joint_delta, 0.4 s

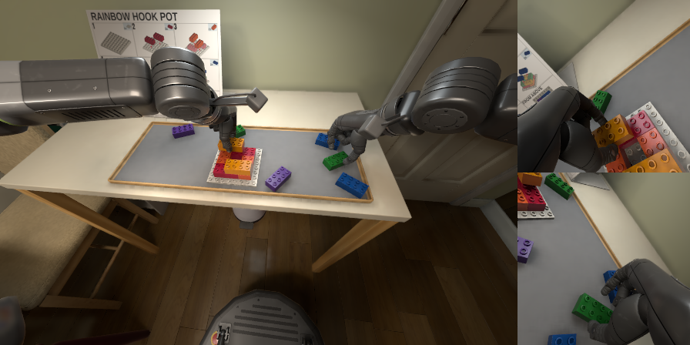R joints 128 53 -106 116 82 -56 38, 523 -150 873, 0 0 -100, 86 51 0, 25, tips 15 19 124, 15 75 125, 6 43 74, -10 40 66, -21 39 60. L joints 126 42 -101 117 71 -76 78, 529 125 885, 0 0 -100, -100 2 0, 16, tips 15 -25 124, 15 -67 125, 6 -45 63, -11 -42 56, -22 -42 51. Torso joints 136. Base. Head 6 39. Camera 197 9 1200, 60 8 -80, 11 -99 -3

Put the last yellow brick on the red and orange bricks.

R499497501498499500502499t500500500i500500500m500500500r500500500l500500500 L500501500500500500499485t501485496i502515496m500500500r500500500l501500500 B500500500 E500500
